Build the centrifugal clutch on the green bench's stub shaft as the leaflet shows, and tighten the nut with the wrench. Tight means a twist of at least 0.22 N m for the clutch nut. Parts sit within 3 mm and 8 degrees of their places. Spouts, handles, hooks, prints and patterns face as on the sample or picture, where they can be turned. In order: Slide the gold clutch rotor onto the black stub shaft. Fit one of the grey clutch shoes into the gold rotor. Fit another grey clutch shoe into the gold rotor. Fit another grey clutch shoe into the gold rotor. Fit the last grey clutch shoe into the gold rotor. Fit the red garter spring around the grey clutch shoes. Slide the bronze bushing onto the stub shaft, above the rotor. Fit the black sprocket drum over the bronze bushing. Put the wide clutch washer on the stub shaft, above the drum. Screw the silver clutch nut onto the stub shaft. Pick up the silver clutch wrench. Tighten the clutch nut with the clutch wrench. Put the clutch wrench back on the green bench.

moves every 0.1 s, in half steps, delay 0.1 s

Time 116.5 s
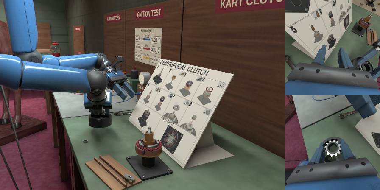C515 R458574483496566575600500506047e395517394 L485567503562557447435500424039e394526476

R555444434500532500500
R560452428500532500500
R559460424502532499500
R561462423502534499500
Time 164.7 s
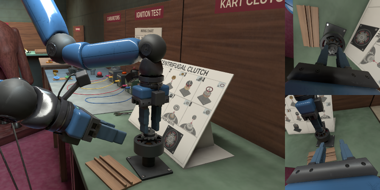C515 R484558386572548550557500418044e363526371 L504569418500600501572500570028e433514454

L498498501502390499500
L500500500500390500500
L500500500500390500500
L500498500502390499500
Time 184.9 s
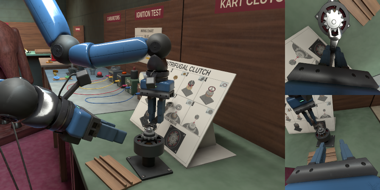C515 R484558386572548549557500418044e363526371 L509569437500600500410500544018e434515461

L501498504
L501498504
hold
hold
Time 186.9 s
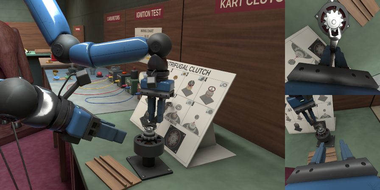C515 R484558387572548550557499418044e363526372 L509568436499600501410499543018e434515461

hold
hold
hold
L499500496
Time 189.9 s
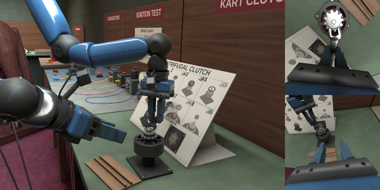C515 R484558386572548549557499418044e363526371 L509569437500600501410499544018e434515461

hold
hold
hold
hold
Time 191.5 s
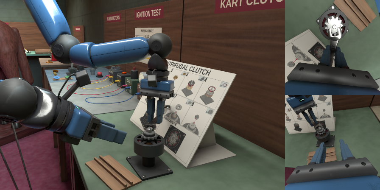C515 R484558386572548550557500418044e363526371 L508568434497600494408500540018e434515462

hold
hold
hold
L499498498
hold
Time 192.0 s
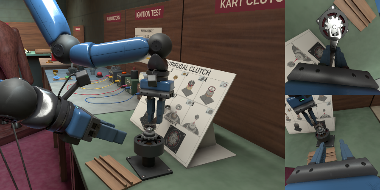C515 R484558386572548550557500418044e363526371 L508568434497600494408500540018e434515462

hold
hold
L499500496498500501500
L498500489
L499498488
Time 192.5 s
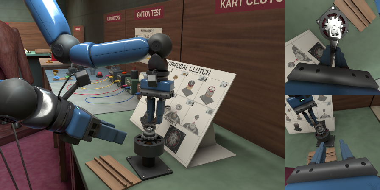C515 R484558386572548550557500418044e363526371 L508569433496600494408499540018e434515461

L500498490499502498500
L506498491499514498500
L512500492502528499500
L514500493502536499500
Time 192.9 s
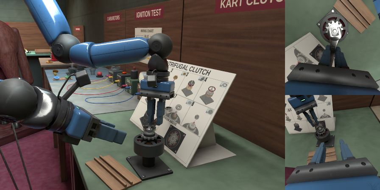C515 R484558386572548550557500418044e363526371 L509568431496600493412500547018e436514460

L514498493500536500500
L513498491500536500500
L515500490499536498500
L514500488497538499500
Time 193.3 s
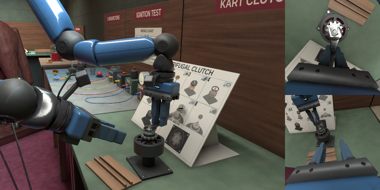C515 R484558386572548550557500418044e363526371 L512568429495600496428499569018e440511458

L514500488498538501500
L511500488500536500500
L511500488499536498500
L510500486499536498500
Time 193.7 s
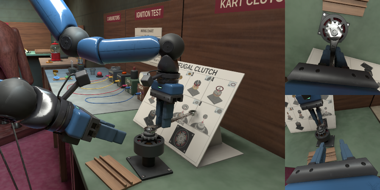C515 R484558386572548550557500418044e363526371 L515568426494600496450500587018e444508456

L509500484500536500500
L507500486502536499500
L506500484501536497500
L504500485499536498500
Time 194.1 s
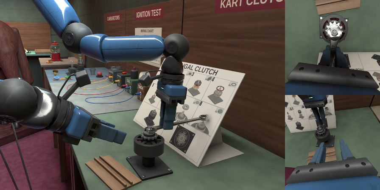C515 R484558386572548550557500418044e363526371 L516568423493600499476499597018e447505453

L503500483499536498500
L503500483499536498500
L500500483499536498500
L500500483498536497500
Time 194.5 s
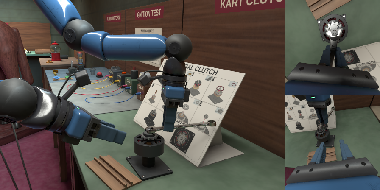C515 R484558386572548550557500418044e363526371 L517568419492600501503500600018e448503450

L499500484499538498500
L498500482499538498500
L496500483499536498500
L494500485497536499500
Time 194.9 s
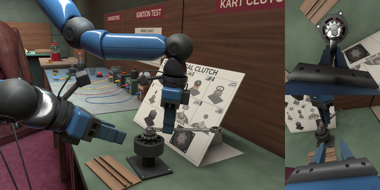C515 R484558386572548550557500418044e363526371 L517568415493600503530499595018e449502448

L493500483497538499500
L492500484497538499500
L490500485497538499500
L490500485497538499500
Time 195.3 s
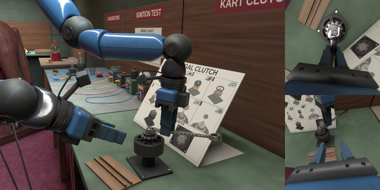C515 R484558386572548550557500418044e363526371 L515568412494600504555499584018e448501446

L488500486497538499500
L487500487497538499500
L487500487497538499500
L485500488498538501500
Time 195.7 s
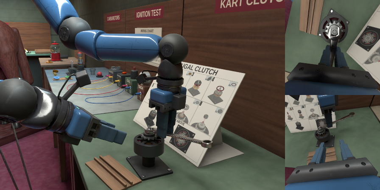C515 R484558386572548550557500418044e363526371 L513568409496600506576499565018e446503445

L483500490498538501500
L484500491497538499500
L483500492496538501500
L481500493497540502500
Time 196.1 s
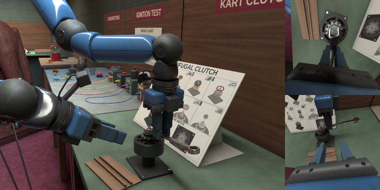C515 R484558386572548550557500418044e363526371 L510568407498600507590499543018e443505444

L482500495498538501500
L488500496497524502500
hold
hold
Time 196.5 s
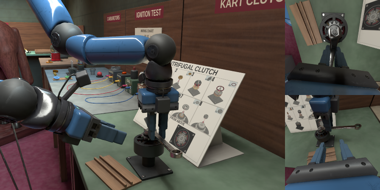C515 R484558386572548550557500418044e363526371 L508568406500600507597498524018e441506444

hold
L496500501499506503500
L494500502499508503500
L493498500497512502500
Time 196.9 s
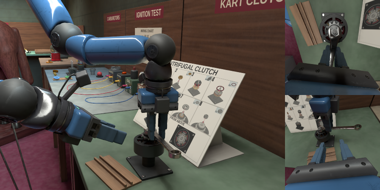C515 R484558386572548550557500418044e363526371 L508568405500600508597498523018e440506444

L493498500497512502500
L493498500497512502500
L493500500498514504500
L491500501499514503500
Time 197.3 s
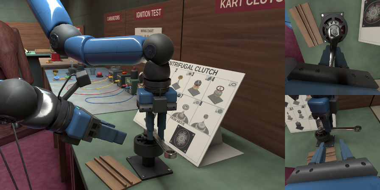C515 R484558386572548550557500418044e363526371 L507568405500600507599499516018e439507445

L491500501499512503500
L491498501499512503500
L491498501497514502500
L491498501497514502500
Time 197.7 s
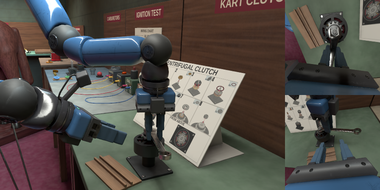C515 R484558386572548550557500418044e363526371 L506568405501600507600498509018e438508445

L491498501499512503500
L491500501499512503500
L491498501499512503500
L491498501498514504500
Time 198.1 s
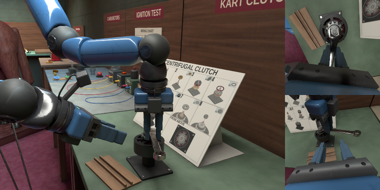C515 R484558386572548550557500418044e363526371 L505568405502600507600498503018e437509445

L491498501498514504500
R498498501 L491498501499512503500
L491498501499512503500
L491498501499514503500
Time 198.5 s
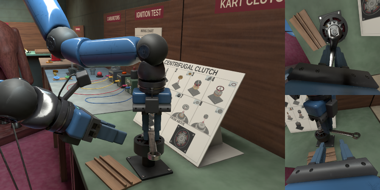C515 R484558386572548550557500418044e363526371 L504568405502600507600498497018e436509445

L489498502498514504500
L489498502498514504500
L489498502499512503500
L489498502499512503500
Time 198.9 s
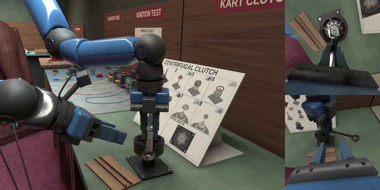C515 R484558386572548550557500418044e363526371 L503568405503600507599498490018e435510446

L489498502498514504500
L489498502498514504500
L489498502501512504500
L492498503501510504500
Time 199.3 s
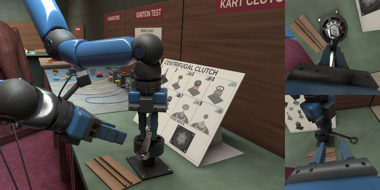C515 R484558386572548550557500418044e363526371 L503569405503600507599498484018e434511446

L492498503
hold
hold
L497498502499498503500
L500498500499490503500
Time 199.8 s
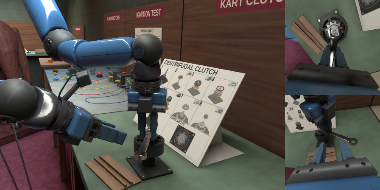C515 R484558386572548550557500418044e363526371 L502569405503600506598498482018e434511446

L503498493
L503498483499494503500
L502498474
L505498472498494501500
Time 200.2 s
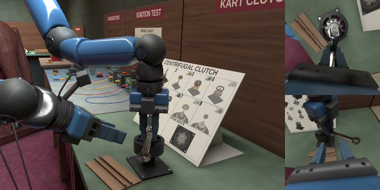C515 R484558386572548550557500418044e363526371 L503569402501600507599500486018e437508444

L520498484498470501500
L536498500499444498500
L544498511499432498500
L543498517498430501500
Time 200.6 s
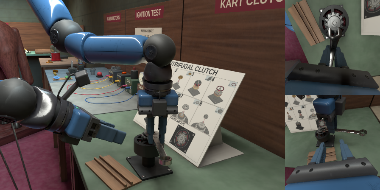C515 R484558386572548550557500418044e363526371 L510569401499600506598500521018e444502441

L540498524498432501500
L537498526500432500500
L532498529500432500500
L526498531500438500500
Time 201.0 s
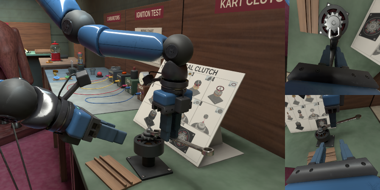C515 R484558386572548550557500418044e363526371 L518569406495600505574500568018e452496442

L515498522500462500500
L506498508
hold
hold
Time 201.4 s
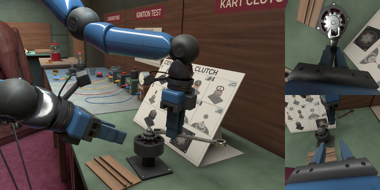C515 R484558386572548550557500418044e363526371 L520569409494600504561501579018e453495443

hold
hold
L499498498
hold
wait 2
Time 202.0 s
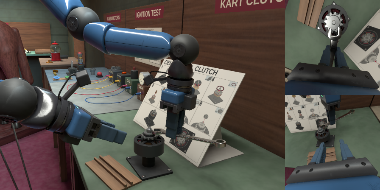C515 R484558386572548550557500418044e363526371 L520568409494600504561500579018e453495443

hold
L498498501502500499500
L494498502
L492500503
L494498502
L494498499
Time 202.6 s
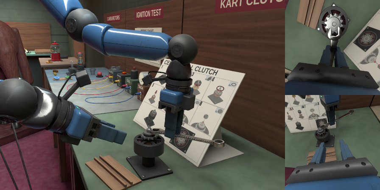C515 R484558386572548550557500418044e363526371 L519569409495600505561500579018e452497443

L493498500
L491500504
L489500505
hold
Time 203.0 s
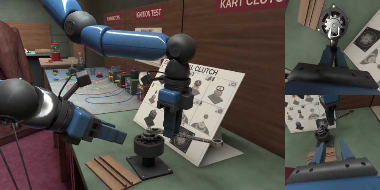C515 R484558386572548550557500418044e363526371 L517569410495600505562500579018e450499444

hold
hold
L496500501
L492500503
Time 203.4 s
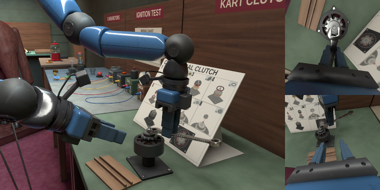C515 R484558386572548550557500418044e363526371 L517568410495600505561500579018e450499444

L489500502
L489498502
L492498503498500501500
L498498501
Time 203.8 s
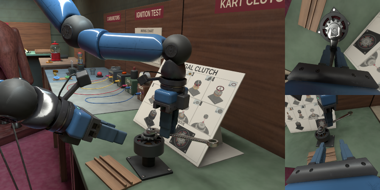C515 R484558386572548550557500418044e363526371 L515569411495600505562500579018e448501445

hold
hold
hold
hold
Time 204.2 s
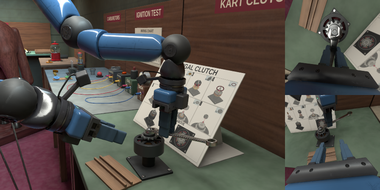C515 R484558386572548550557500418044e363526371 L515569411495600504562500579018e448501446

L499498498500504500500
L498498497500508500500
L497498495502510499500
L496498493499514498500
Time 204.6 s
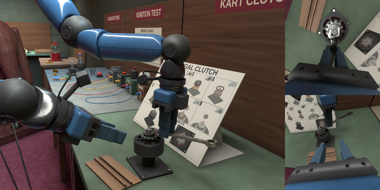C515 R484558386572548550557500418044e363526371 L515569410495600505564499577018e448501445

L494498494497518499500
L493498493496520501500
L493496493498520501500
L493496493498520501500
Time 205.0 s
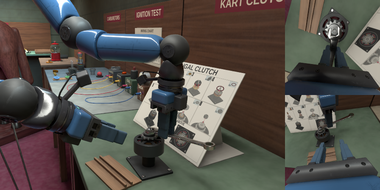C515 R484558386572548550557500418044e363526371 L514569409496600506570499571018e447502445

L493496493498520501500
L493496493498520501500
L493496493498520501500
L493496493498520501500
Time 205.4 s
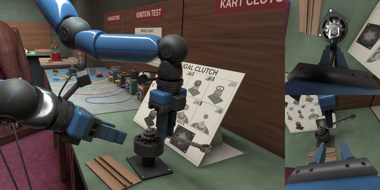C515 R484558386572548550557500418044e363526371 L514569409497600506576499565018e446502444

L491496494498520501500
L491496494498520501500
L491496494498520501500
L491496494498520501500
